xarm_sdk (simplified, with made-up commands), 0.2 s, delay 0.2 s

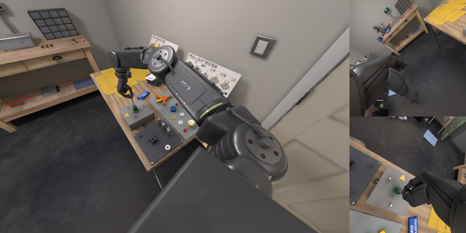R 641 -288 173, -18 -42 -89, 35 81 -46, 0, tips 13 37 102, 20 43 103, 4 39 101, -8 34 48, -18 34 44. L 500 201 343, 0 0 -100, -100 0 0, 81, tips 13 10 103, 18 -89 104, 3 -90 105, -11 -90 102, -24 -88 86. Base. Head -48 49. Camera 105 -60 594, 44 -49 -75, -74 -67 0
right.set_servo_cartesian([640.6, -288.5, 172.8, -152.6, -0.1, 156.6])
right.set_gripper_position(0)
right.move_thumb(13.2, 37.1, 101.9)
right.move_index(19.9, 43.5, 103.4)
right.move_middle(4.2, 38.8, 100.7)
right.move_ring(-7.9, 34.1, 48.4)
right.move_little(-17.9, 34.0, 43.7)
left.set_servo_cartesian([500.1, 200.5, 342.7, 180.0, 0.0, -89.9])
left.set_gripper_position(850)
left.move_thumb(12.6, 10.3, 103.3)
left.move_index(17.7, -89.0, 104.3)
left.move_middle(3.3, -89.5, 105.2)
left.move_ring(-10.5, -90.1, 102.1)
left.move_little(-23.7, -87.9, 85.7)
base.move(0.0, 0.0, 0.0)
head.move(-48.0, 48.5)

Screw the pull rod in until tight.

right.set_servo_cartesian([642.8, -284.2, 172.9, -153.0, -0.1, 94.6])
right.move_thumb(13.5, 42.0, 100.9)
right.move_index(18.7, 42.0, 103.5)
right.move_middle(4.7, 42.3, 102.9)
right.move_ring(-8.9, 35.8, 46.6)
right.move_little(-17.8, 35.0, 43.1)
left.set_servo_cartesian([501.0, 201.5, 342.0, 179.9, -0.1, -89.9])
base.move(-0.1, 0.2, 0.0)
